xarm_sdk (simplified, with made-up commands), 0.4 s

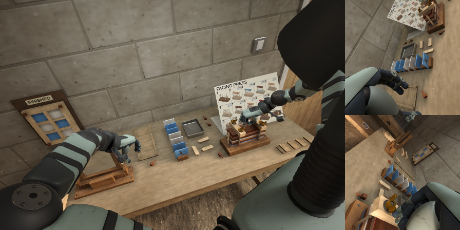R 434 -333 169, 13 17 -98, 59 78 21, 0, tips 18 37 68, 14 41 105, 5 37 62, -8 34 55. L 510 210 273, 1 0 -100, -54 84 0, 41, tips 13 -12 105, 20 -66 105, 5 -66 105, -8 -34 55. Base. Camera 30 253 779, 71 -35 -61, -52 -85 -12
right.set_servo_cartesian([433.9, -332.8, 169.4, 167.8, 0.4, 143.1])
right.set_gripper_position(0)
right.move_thumb(17.9, 37.1, 67.6)
right.move_index(14.3, 40.9, 104.8)
right.move_middle(4.9, 36.9, 62.3)
right.move_ring(-8.5, 33.6, 55.4)
left.set_servo_cartesian([510.2, 209.9, 273.3, -179.8, 0.3, -147.6])
left.set_gripper_position(435)
left.move_thumb(12.7, -12.4, 104.6)
left.move_index(20.1, -66.2, 105.3)
left.move_middle(5.0, -66.3, 105.5)
left.move_ring(-8.2, -33.5, 55.3)
base.move(0.0, 0.0, 0.0)

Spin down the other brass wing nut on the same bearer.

right.set_servo_cartesian([470.1, -331.0, 192.1, 167.8, 0.3, 143.2])
right.move_thumb(18.4, 38.1, 68.3)
right.move_index(14.3, 40.7, 104.9)
right.move_middle(4.9, 36.9, 62.2)
right.move_ring(-8.5, 33.6, 55.3)
left.set_servo_cartesian([509.9, 210.1, 273.4, -179.8, 0.3, -147.6])
left.set_gripper_position(437)
left.move_thumb(12.9, -12.5, 104.7)
left.move_index(19.8, -66.5, 105.3)
left.move_middle(5.0, -66.7, 105.4)
left.move_ring(-8.2, -33.6, 54.9)
base.move(-0.1, 0.0, 0.0)
